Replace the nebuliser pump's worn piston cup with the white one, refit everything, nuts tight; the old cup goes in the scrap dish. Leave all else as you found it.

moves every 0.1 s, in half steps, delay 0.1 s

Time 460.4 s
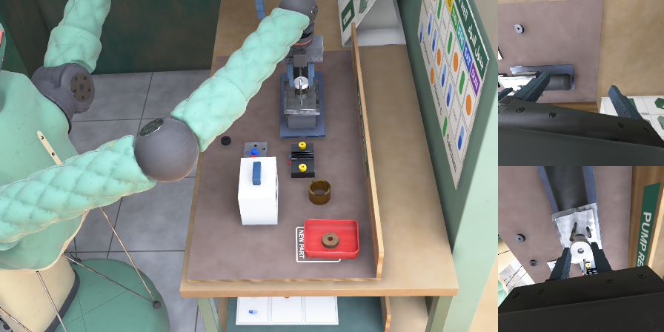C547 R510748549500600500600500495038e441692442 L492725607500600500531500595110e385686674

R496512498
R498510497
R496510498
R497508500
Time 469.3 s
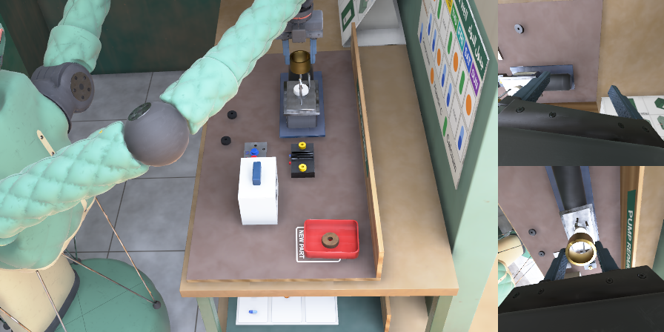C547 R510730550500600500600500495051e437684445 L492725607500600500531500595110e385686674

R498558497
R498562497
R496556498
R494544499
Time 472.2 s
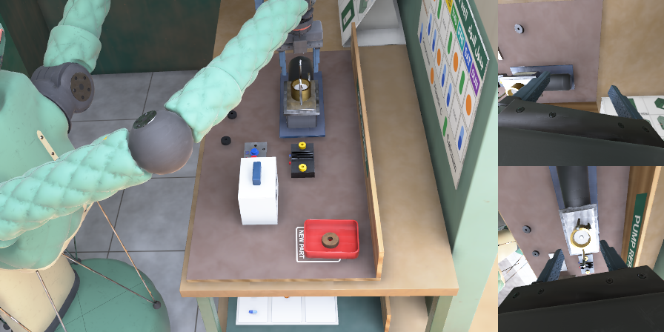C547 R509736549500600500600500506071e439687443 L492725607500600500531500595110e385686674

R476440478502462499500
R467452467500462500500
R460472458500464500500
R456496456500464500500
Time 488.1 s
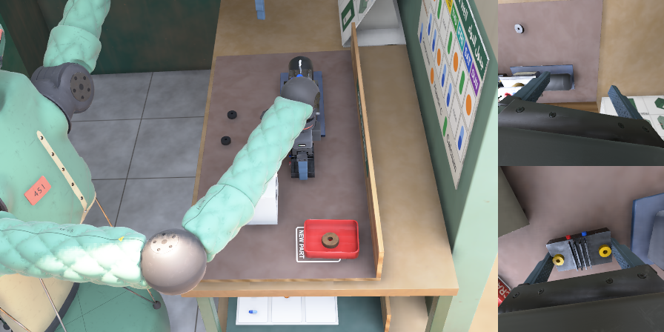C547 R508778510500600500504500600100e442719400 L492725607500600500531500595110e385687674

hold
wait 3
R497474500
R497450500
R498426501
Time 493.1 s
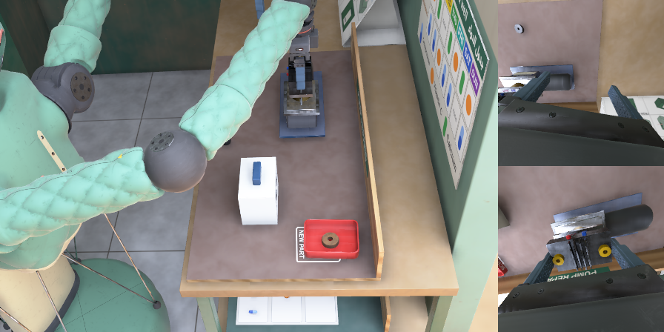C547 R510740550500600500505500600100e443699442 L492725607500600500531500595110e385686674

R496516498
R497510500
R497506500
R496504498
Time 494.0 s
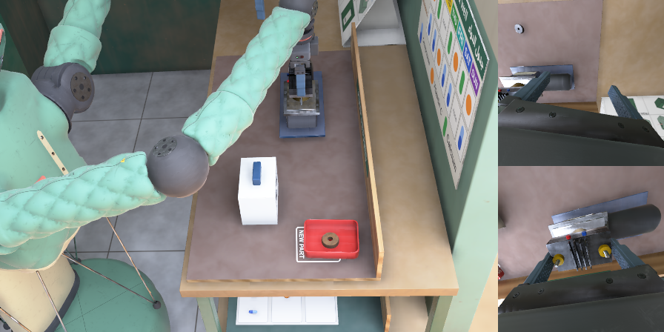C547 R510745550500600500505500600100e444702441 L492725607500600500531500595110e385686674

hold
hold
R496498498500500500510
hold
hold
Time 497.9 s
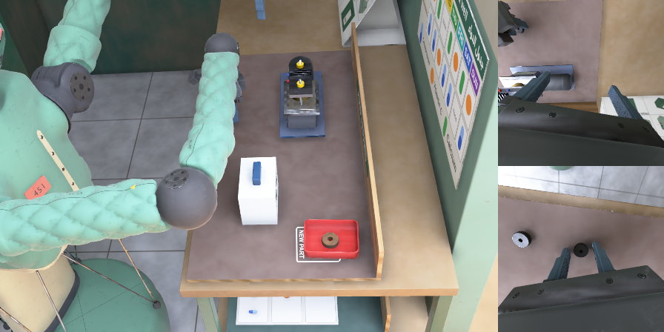C547 R462777557500600500471500596042e447714431 L492725607500600500531500595110e385686674

R499498498500500500460
R499498498500500500460
R499496498500500500460
R497496500500500500474
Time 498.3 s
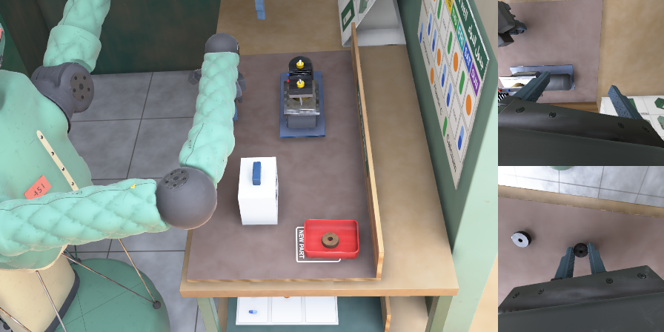C547 R462777557500600500471500596025e447714431 L492725607500600500531500595110e385686674

hold
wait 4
R502474499500498500500
R509450499
R524428500500494500500
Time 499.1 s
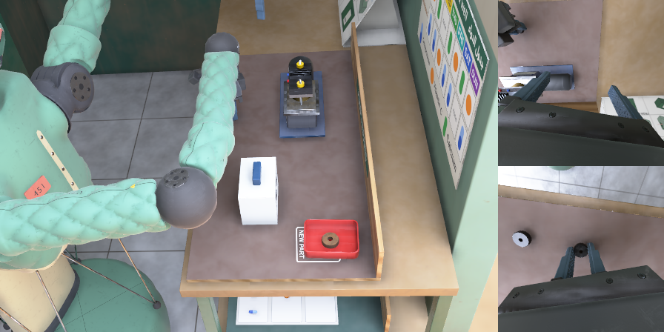C547 R462776557500600500470500595025e447713432 L492725607500600500531500595110e385686674

R543414501500488500500
R556410502500482500500
R564410503502480499500
R568414502502478499500
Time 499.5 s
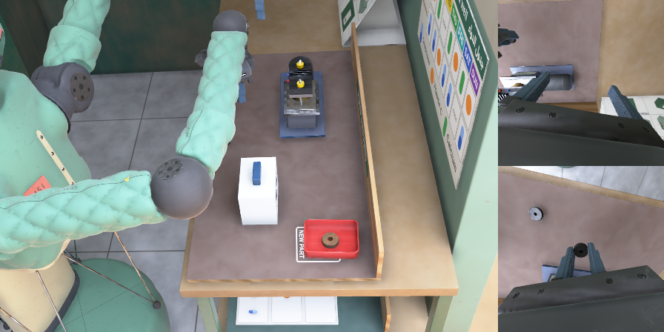C547 R471760557499600500463500593025e446707433 L491725607500600500531500595110e385686674

R572416500499478498500
R573418502499478498500
R574418503499478498500
R574424503502480499500
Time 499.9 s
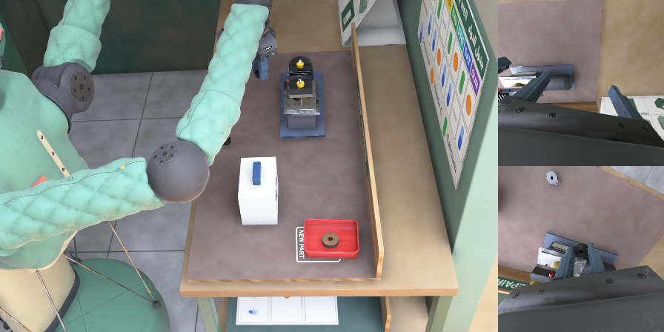C547 R486742558499600500448500586025e444702439 L492725607500600500531500595110e385686674

R577426504502478499500
R570438501500478497500
R556452502499478498500
R542466500499480498500
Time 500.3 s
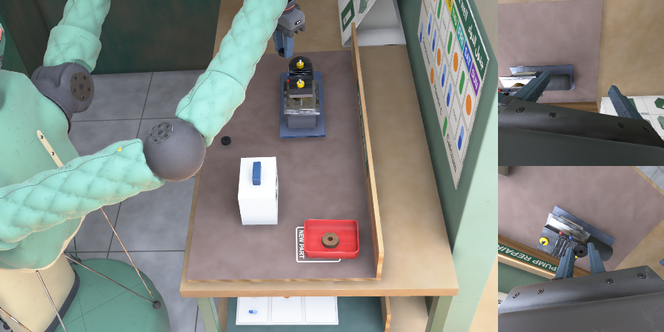C547 R502728559499600500436499577025e442697449 L492725607500600500531500595110e385686674

R530480501500482497500
R520492498500486497500
R510500500500490500500
R503504500500496500500
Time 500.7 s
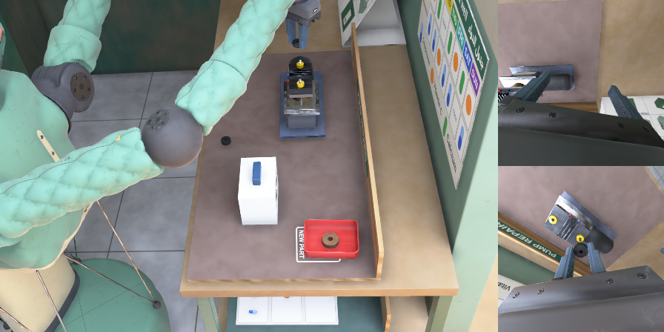C547 R509724559500600500426500568025e441696455 L492725607500600500531500595110e385686674

R497506500
R496504498
R496502498
R496500498
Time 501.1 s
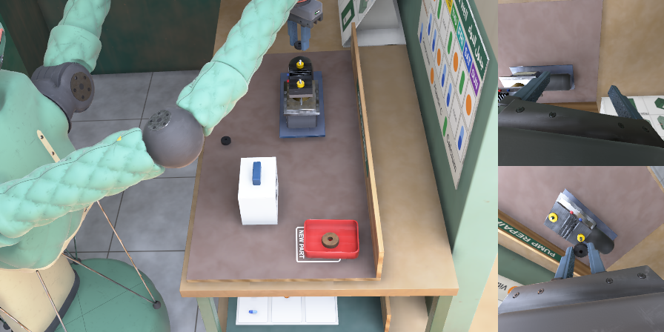C547 R510725559500600500425500566025e442697455 L492725607500600500531500595110e385686674

hold
hold
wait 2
R496512498
R496526498
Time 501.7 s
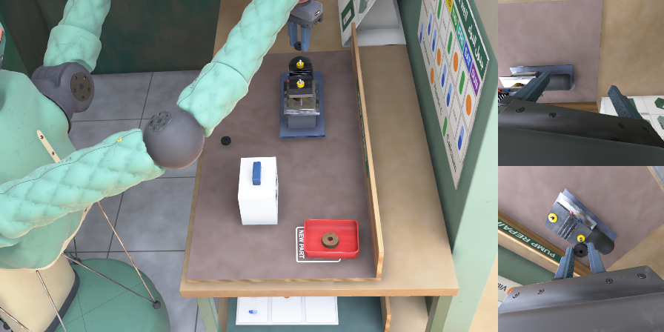C547 R510726559500600500425500566025e442697455 L492725607500600500531500595110e385686674

R498532497
R499526498
R496520498
R494516499
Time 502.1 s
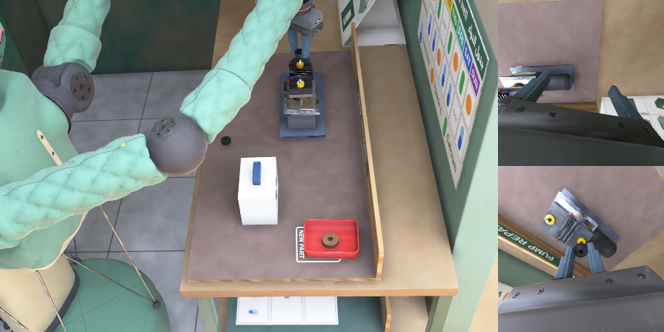C547 R510732559500600500425500566025e443700454 L492725607500600500531500595110e385686674

R496512498
R497510500
R497508500
R496506498
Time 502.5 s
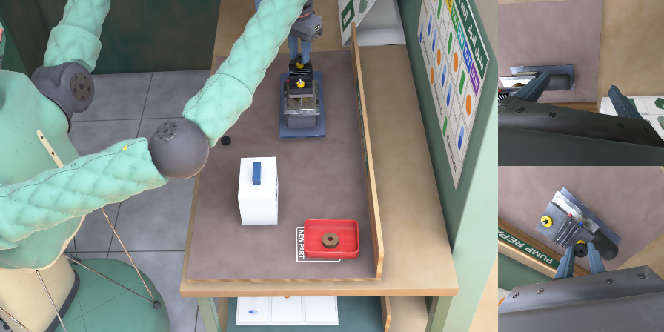C547 R510735559500600500425500566025e444702453 L492725607500600500531500595110e385686674

R496502498
hold
hold
R496500498500546500500
R496500498500592500500e494492519
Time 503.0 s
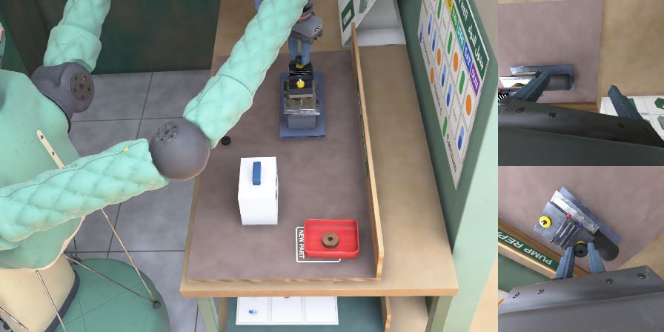C547 R510736559500600500425500566025e444703453 L492725607500600500531500595110e385686674

R496500498500612500500
R496500498500616500500
R498500497500616500500
R496500498500618500500
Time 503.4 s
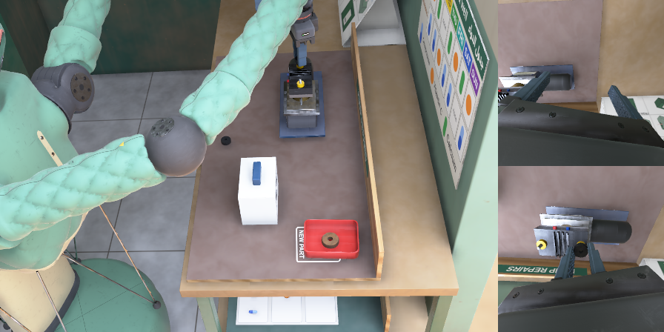C547 R510736559500600500487500599025e443699453 L492725607500600500531500595110e385686674

R496500498500616500500
R496500498500616500500
R496500498500616500500
R496500498500618500500
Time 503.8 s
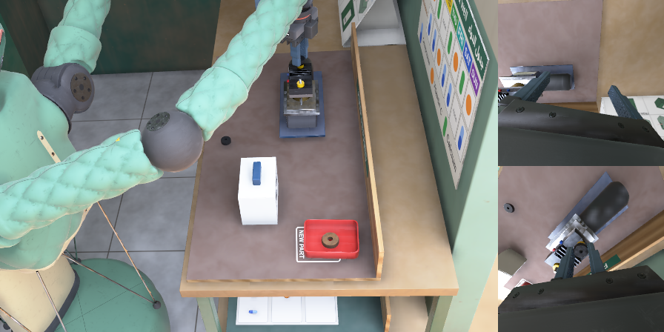C547 R510736559500600500564500577025e441696453 L492725607500600500531500595110e385686674

R496500498500616500500
R496500498500616500500e492484523
R496500498500618500500
R496500498500616500500
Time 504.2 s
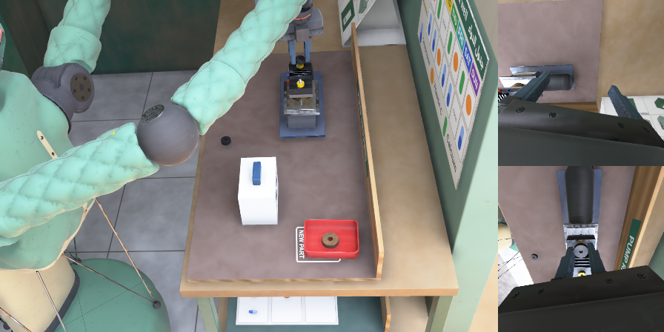C547 R510737559500600500600500505025e440691453 L492725607500600500531500595110e385686674

R496500498500616500500
R496500498500618500500
R496500498500618500500
R496500498498616501500
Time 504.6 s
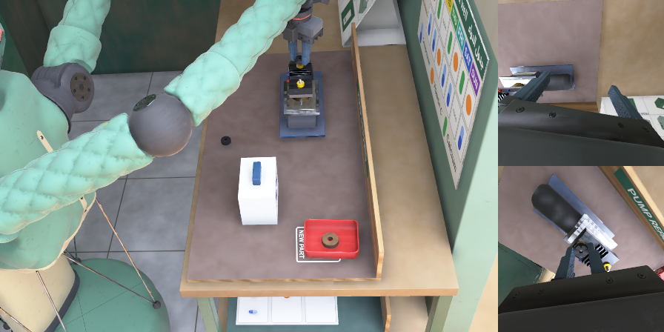C547 R510737559500600500571500430025e437686454 L492725607500600500531500595110e385686674

R496500498498616501500
R496500498500614500500e488482531
R496500498500614500500e493492527
R498500497498608501500e502512523
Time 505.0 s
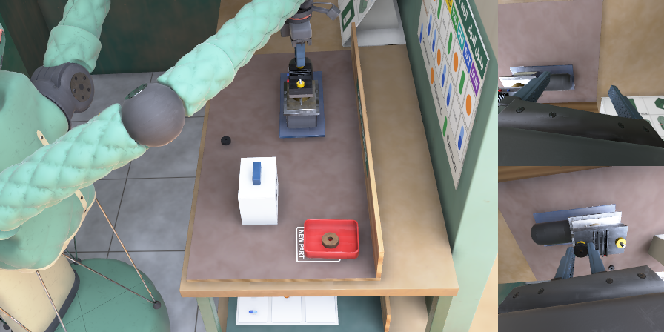C547 R510737559500600500497500400025e435680456 L492725607500600500531500595110e385686674

R498500497498604501500
R498500497500606500500e508520519
R496500498499606498500e508520519
R498500497500604500500e508518521
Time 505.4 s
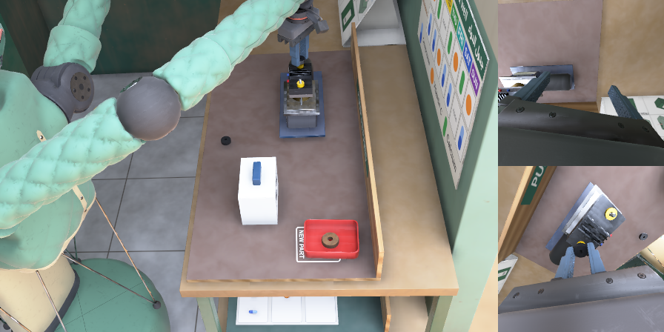C547 R510737559500600501428500430025e434679456 L491725607500600500531500595110e385686674

R496500498500604500500e508520519
R496500498498604501500
R498500497498594501500e502514523
R496500498500556500500
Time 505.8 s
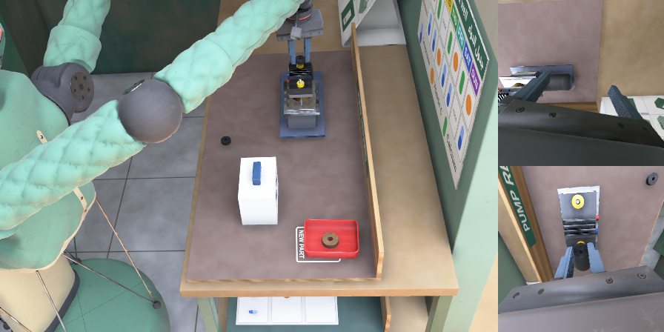C547 R510737559500600500400500497025e434679456 L492725607500600500531500595110e385686674

R498500497500520500500
hold
hold
R496500498500500500512
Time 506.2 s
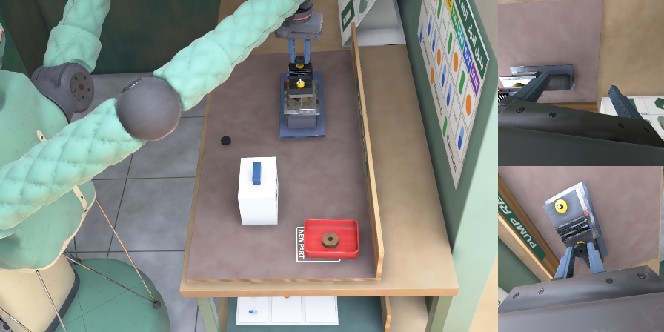C547 R510737559500600500403500522025e434679457 L491725607500600500531500595110e385686674

hold
hold
hold
R496494498500484500500
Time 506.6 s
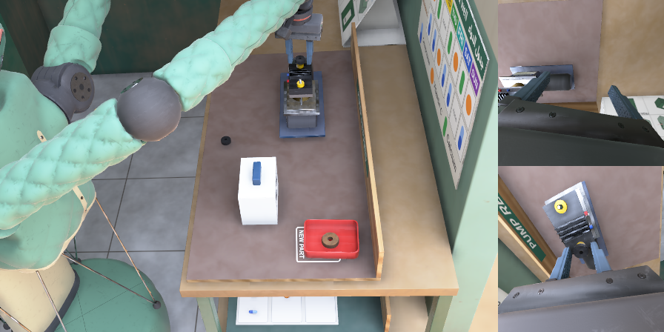C547 R510737559500600500403500523037e434679456 L492725607500600500531500595110e385686674

R496494498500444500500
R499496498500406500500
R499498498500388500500
R498498497500384500500
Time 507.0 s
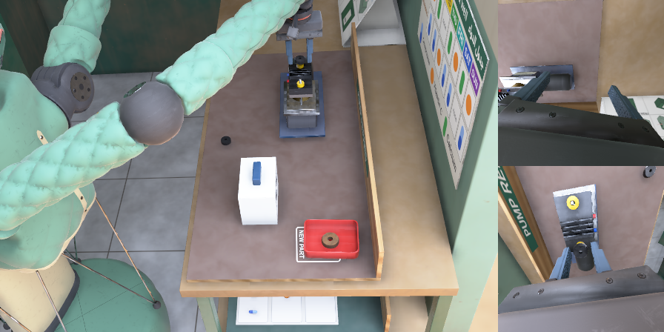C547 R510737559500600500401500487037e435682456 L491725607500600500531500595110e385686674

R496496498499384498500
R496496498499384498500
R496496498500384500500
R496496498501386502500
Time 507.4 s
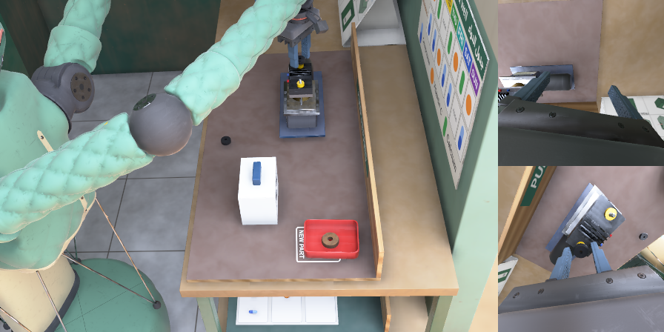C547 R510737559500600500443500418037e438687454 L492725607500600500531500595110e385686674

R497498500500386500500
R499498498502386499500
R496498498500386500500
R498496497500386500500
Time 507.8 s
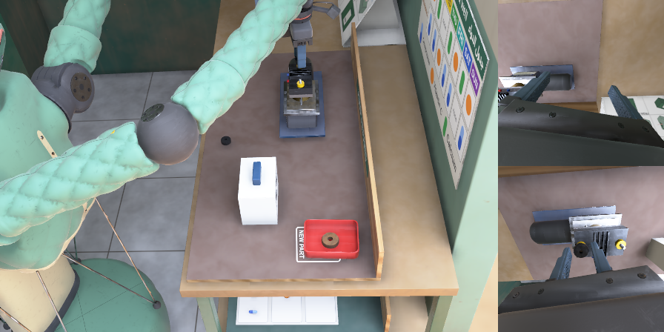C547 R510737559500600500522500402037e440693453 L492725607500600500531500595110e385686674

R496496501500386500500
R496496498500386500500
R496496498502382499500
R498498497500386500500
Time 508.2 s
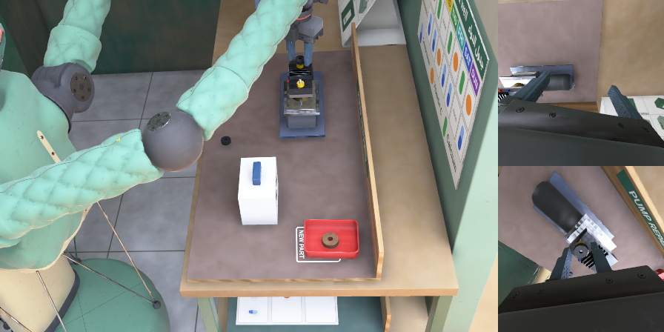C547 R510737559500600500587500450037e442697453 L492725607500600500531500595110e385686674

R499498498500384500500
R497496500500384500500
R497496500500384500500
R494496499500382500500
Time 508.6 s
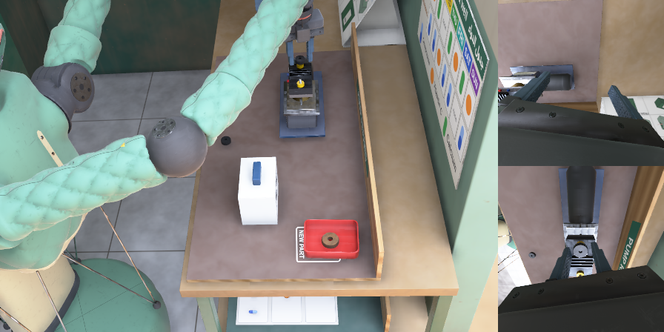C547 R510737559500600500596500529037e443701453 L492725607500600500531500595110e385686674

R496498498500386500500
R496496498500386500500
R497496500500386500500
R497496500500384500500
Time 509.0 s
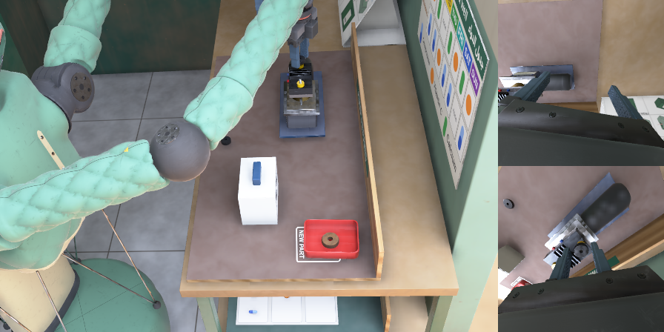C547 R510737559500600500543500590037e444704453 L492725607500600500531500595110e385686674

R496498498500386500500
R496496498500386500500
R496496498500384500500
R497496500500398500500
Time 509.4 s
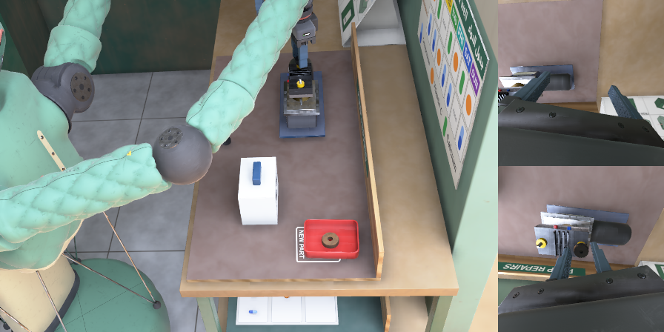C547 R510737559500600500462500593037e445706453 L492725607500600500531500595110e385686674

R497498500500440500500
R497498500500478500500
hold
R496496498500500500463
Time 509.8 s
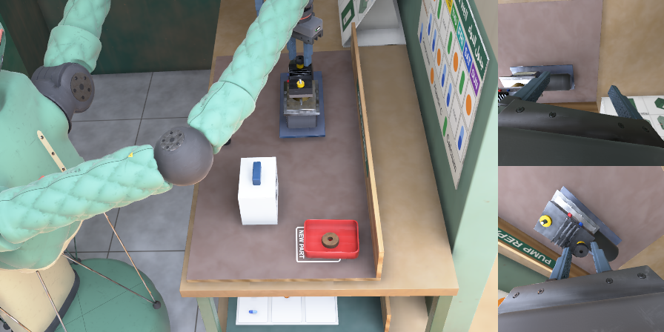C547 R510737559500600500424500565037e445707453 L492725607500600500531500595110e385686674

hold
hold
hold
hold
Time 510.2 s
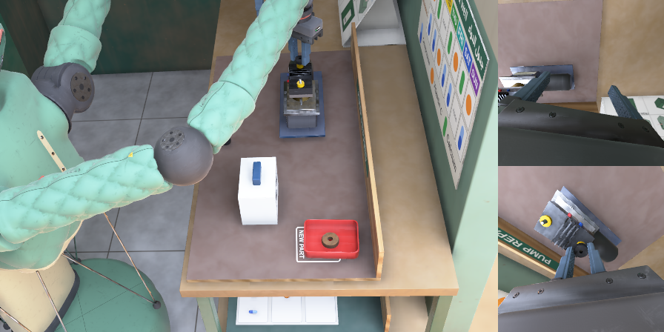C547 R510737559500600500424500565025e445707453 L492725607500600500531500595110e385686674

hold
R496496498500514500500e496492518
R496496498500556500500e490470517
R496496498500594500500
R498496497500612500500
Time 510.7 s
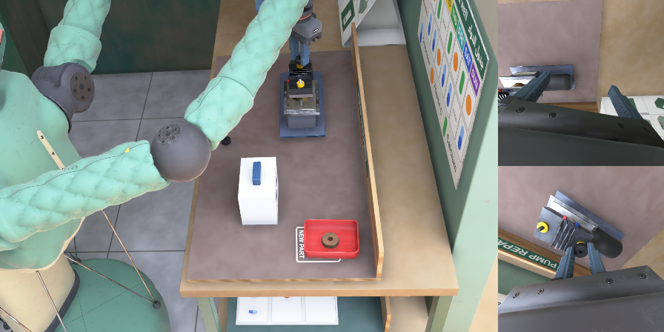C547 R510737559500600500442500581025e444704453 L492725607500600500531500595110e385686674

R498496497500618500500
R498496497499616498500
R498496497499616498500
R498496497500616500500
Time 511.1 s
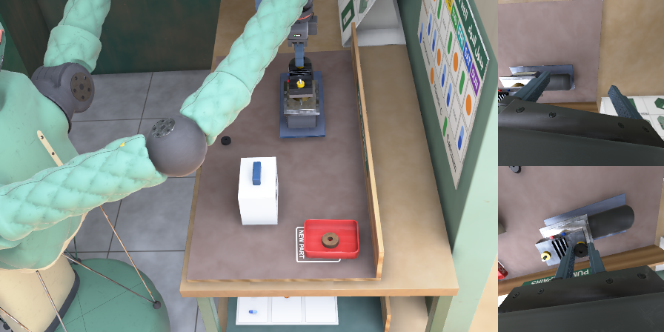C547 R510737559500600500521500598025e443700453 L492725607500600500531500595110e385686674

R498496497500616500500
R498496497499614498500
R498496497499616498500e492484523
R498496497500616500500
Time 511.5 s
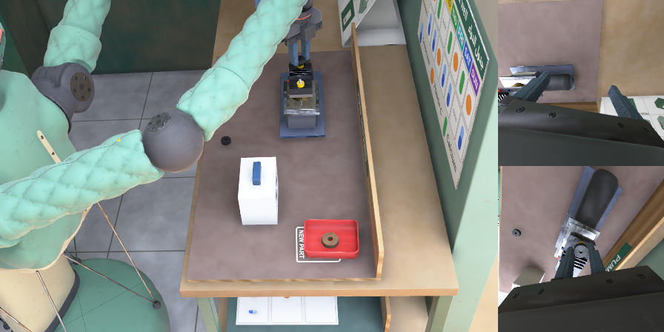C547 R510737559500600500586500550025e442697453 L492725607500600500531500595110e385686674

R498496497500616500500
R498496497500616500500
R498496497500614500500
R498496497498610501500
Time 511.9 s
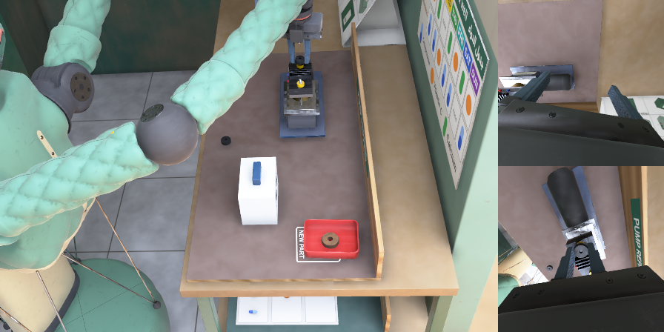C547 R510737559500600501596500472025e440692453 L492725607500600500531500595110e385686674

R496496498498610501500
R496496498500612500500e498500524
R496496498500612500500
R498496497500616500500
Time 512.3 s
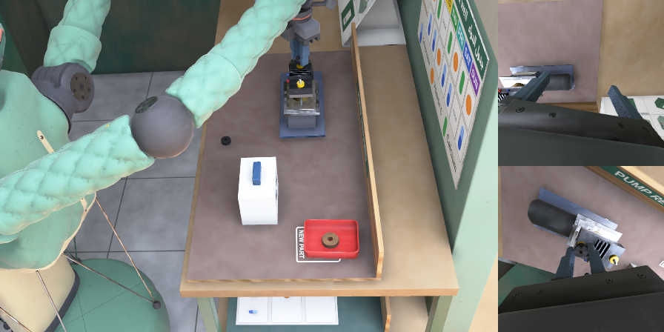C547 R510737559500600500546500411025e438688454 L492725607500600500531500595110e385686674

R496496498500614500500
R496496498500614500500
R496496498500614500500
R496496498500610500500
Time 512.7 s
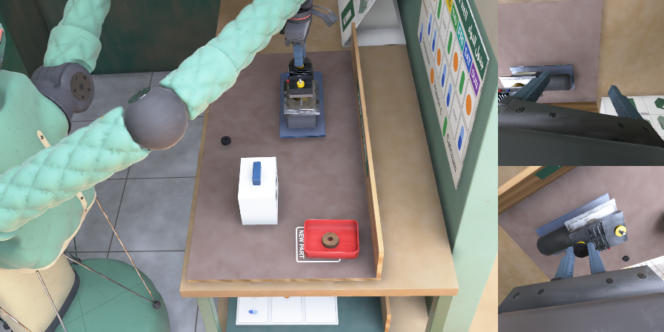C547 R510737559500600500467500406025e436683455 L492725607500600500531500595110e385686674

R496496498500608500500
R496496498500606500500e499506526
R496496498500604500500e508522519
R496496498500602500500
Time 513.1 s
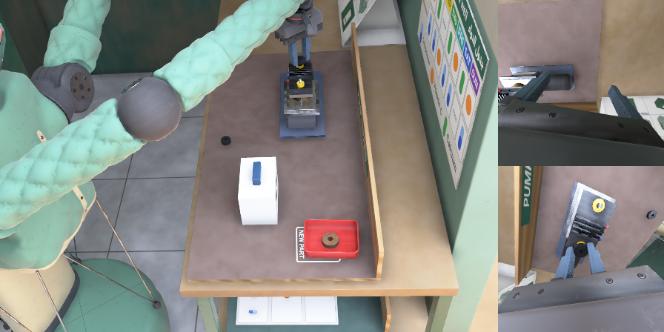C547 R510737559500600500410500456025e434679457 L492725607500600500531500595110e385686674

R496496498500606500500e504512522
R496496498500588500500
R496496498500546500500
hold
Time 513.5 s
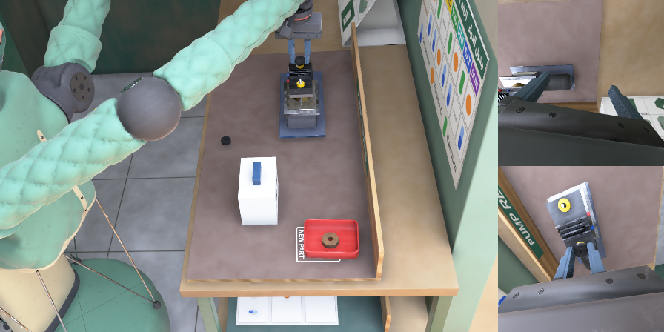C547 R510737559500600500402500520025e433679457 L492725607500600500531500595110e385686674

hold
R496496498500500500500
hold
R496496498500500500512
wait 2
